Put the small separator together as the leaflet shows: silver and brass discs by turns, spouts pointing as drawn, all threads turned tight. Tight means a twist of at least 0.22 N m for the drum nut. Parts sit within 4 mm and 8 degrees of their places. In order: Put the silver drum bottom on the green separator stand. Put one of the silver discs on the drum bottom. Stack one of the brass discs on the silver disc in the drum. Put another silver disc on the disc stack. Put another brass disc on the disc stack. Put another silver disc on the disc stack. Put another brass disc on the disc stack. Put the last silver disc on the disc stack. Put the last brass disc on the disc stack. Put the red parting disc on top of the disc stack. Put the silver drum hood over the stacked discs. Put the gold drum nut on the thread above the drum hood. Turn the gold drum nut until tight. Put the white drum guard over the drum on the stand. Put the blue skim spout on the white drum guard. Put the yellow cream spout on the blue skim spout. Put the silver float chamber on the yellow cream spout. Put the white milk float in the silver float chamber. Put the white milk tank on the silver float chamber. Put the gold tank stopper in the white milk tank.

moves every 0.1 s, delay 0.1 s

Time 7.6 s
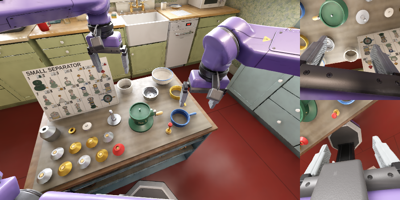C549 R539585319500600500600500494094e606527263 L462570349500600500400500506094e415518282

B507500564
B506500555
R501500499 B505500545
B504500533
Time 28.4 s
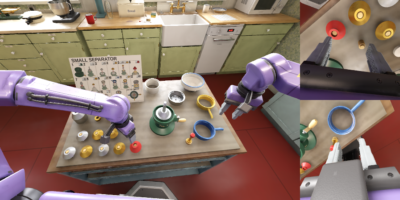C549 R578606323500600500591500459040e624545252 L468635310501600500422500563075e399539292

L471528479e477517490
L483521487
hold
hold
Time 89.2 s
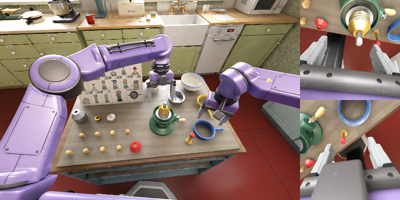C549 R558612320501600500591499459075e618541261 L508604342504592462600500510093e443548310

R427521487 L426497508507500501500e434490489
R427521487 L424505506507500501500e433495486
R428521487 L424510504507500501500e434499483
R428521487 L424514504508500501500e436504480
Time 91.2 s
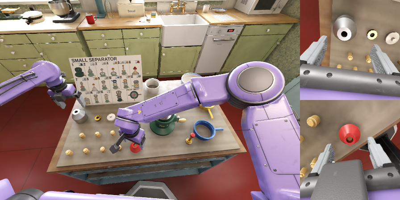C549 R480642305500600500591500459075e553547302 L395628349501600499599499510093e370566270

L492515500501500501500
hold
hold
hold
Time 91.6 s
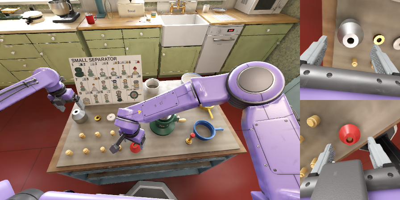C549 R479642305500600500591500459075e553547302 L392633349500600500599500510093e369568268

hold
R500511500 L501507500
R500523500 L502514500
R500532500 L502525499
R500534500 L501532500e501508505
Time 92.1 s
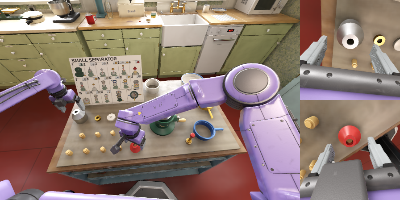C549 R480646306500600500591500459075e553549303 L393636349500600500599500510093e369568269

R500529500 L501536500
R500523500 L500535500
L501530500
R500507499 L501523499
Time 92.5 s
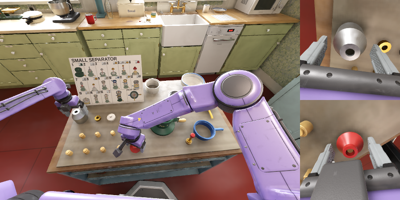C549 R480655306500600500591500459075e550554304 L393647349500600500599500510093e370570270

L500515500
R500501500
hold
R501500500500501500460 L500500500500500500460
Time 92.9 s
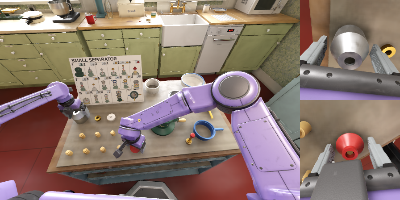C549 R479656305500600500591500459075e550555305 L393652349500600500599500510093e370571272

R501500500500501500460 L500500500500500500460
R500500500500500500460 L500499500500500500460
R500500500500500500490 L500500500500500500490
R500500500500500500490 L500500500500500500490
R500500500500500500490 L500500500500500500490
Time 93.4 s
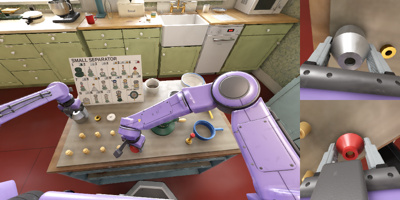C549 R479656305500600500591500459059e550555305 L393652349500600500599500510073e370571272

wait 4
R500484500
R501467501
R507449506
R516440512e528465488
R525437520
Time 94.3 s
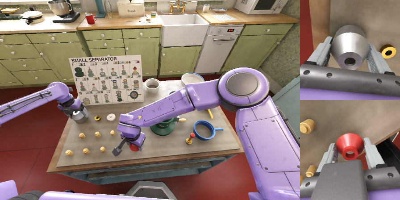C549 R480648306500600500591500459059e552551304 L393652349500600500599500510073e370571272

R531438525
R535441529
R537442531
R539444532
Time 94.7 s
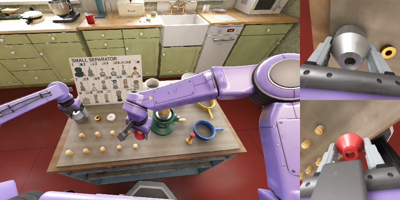C549 R488629313500600500591501459059e564540299 L393652349500600500599500510073e370571272

R540445534
R541447535
R542450538
R543460542
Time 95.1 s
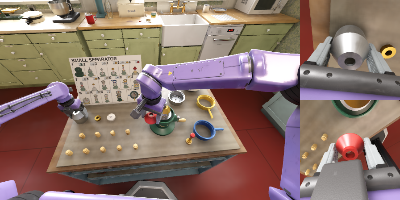C549 R500611323500600500591500459059e576534294 L393652349500600500599500510073e370571272

R542473544
R533495537
R522513526
R512517514
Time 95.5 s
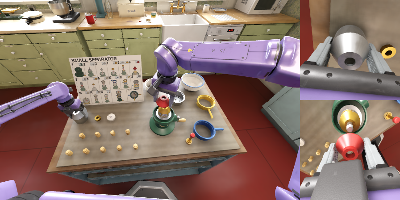C549 R513601336500600500591500459059e582533290 L393652349500600500599500510073e370571272

R505512506
hold
hold
hold
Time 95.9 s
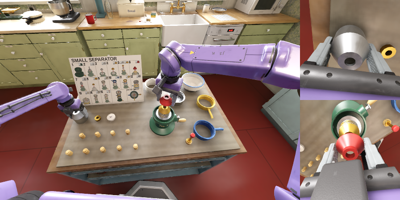C549 R516606340500600500591500459059e583535292 L393652349500600500599500510073e370571272

hold
R500507501
R499515501
R499522501e497506506
R499525501
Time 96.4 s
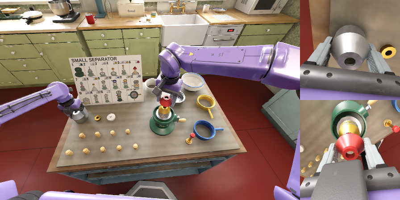C549 R516607340500600500591500459059e583536292 L393652349500600500599500510073e370571272

R499527501
R500528500
R500525500
R500520500500500500516
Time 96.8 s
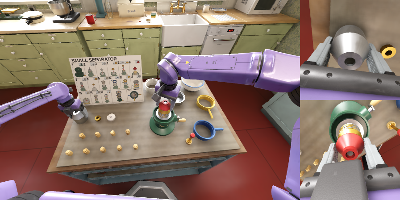C549 R515616340500600500591500459059e582539294 L393652349500600500599500510073e370571272

R500512500
hold
hold
hold
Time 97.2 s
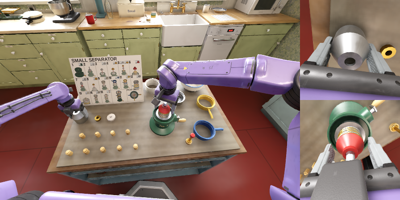C549 R515621340500600500591500459075e582541296 L393652349500600500599500510073e370571272

hold
R500485500 L505486499
R501469500 L512472499
R507453499 L527460498
R517447496 L542456496
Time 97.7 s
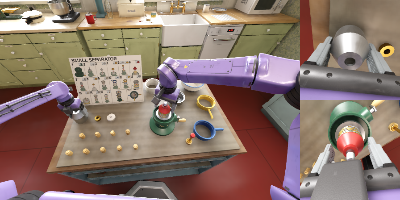C549 R516618340500600500591500459075e582540294 L394649348500600500599500510073e370571271

R534459492 L555458495
R550476487 L562462496e509485515
R562492483 L565467495
R567500480 L567469495
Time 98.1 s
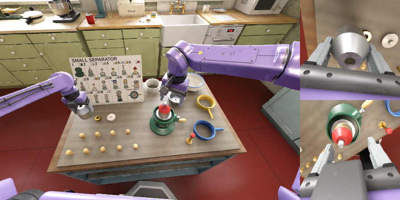C549 R524604339500600500591500459075e590534288 L409636348500600501599500510073e372566273

R569503479 L567471495
R568505478 L567471495
R569505479 L567472495
R568506479 L567472494e531476529
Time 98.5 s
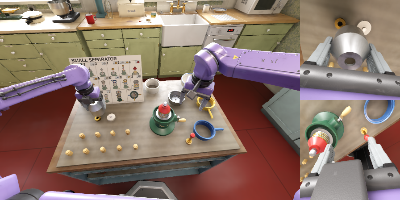C549 R545604333500600500591500459075e606536276 L429627346500600500599500510073e378560281

R568505479 L568472494e534476528
R566504479 L568472494e536477527
R558503482 L567472495
R546502485 L567471495
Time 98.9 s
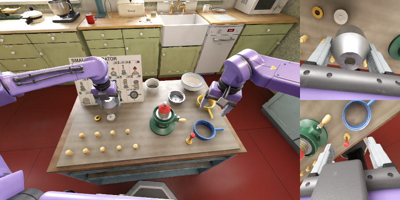C549 R566605327500600500591501459075e619542261 L451618345500600500599500510073e388552291

R530502491 L567472495
R516501495 L567472495
L567473495e551480517
L567472495e553483515
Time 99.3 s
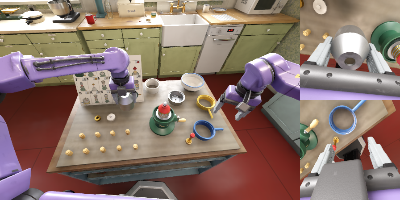C549 R578606323500600500591500459075e625548253 L472609344499600500599501510073e402543298

L567473495e555485513
L568474494e557487510
L568477494
L567482494
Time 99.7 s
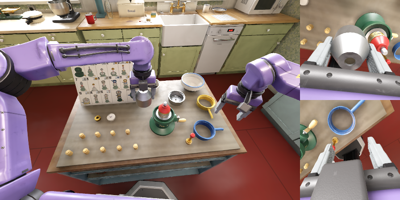C549 R578606323500600500591500459075e625548253 L493601342499600500599501510073e420538302

L557492496
L544502497
L526506498
L512505499
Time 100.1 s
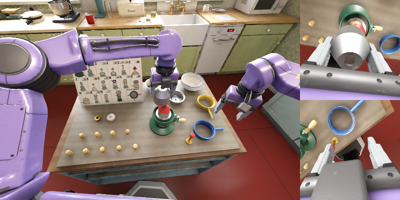C549 R578606323500600500591500459075e625548253 L512597341499600500599501510073e437536304

hold
hold
hold
hold
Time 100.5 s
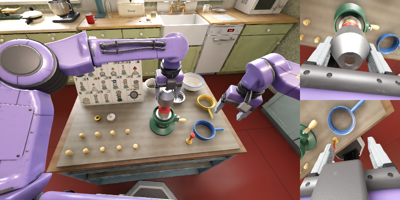C549 R579606323500600500591500459075e625548253 L515599341500600500599500510073e440537304

L500510500
L500521499
L500531499e499514508
L501535499
L500536500
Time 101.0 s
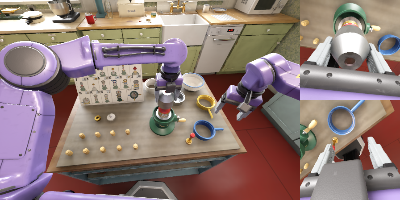C549 R578606323500600500591500459075e625548253 L515604340500600500599500510073e440539305

L500535499
L500535500
L500534499
L500528499
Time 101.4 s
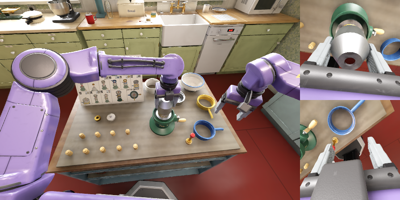C549 R578606323500600500591500459075e625548253 L515615340500600500599500510073e440544308

L499522499
L499512500
hold
L500501500
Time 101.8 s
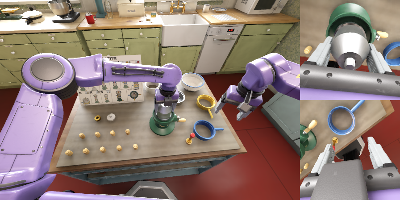C549 R578606323500600500591500459075e625548253 L515623340500600500599500510073e440547309

hold
hold
L500502500500500500517
hold
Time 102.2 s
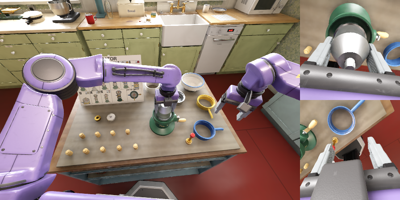C549 R579606323500600500591500459075e625548253 L515624340500600500599500510075e440547309

hold
hold
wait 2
R490505505495503503500 L500484500e497495498
R480510510489507506519 L499467500e496488495
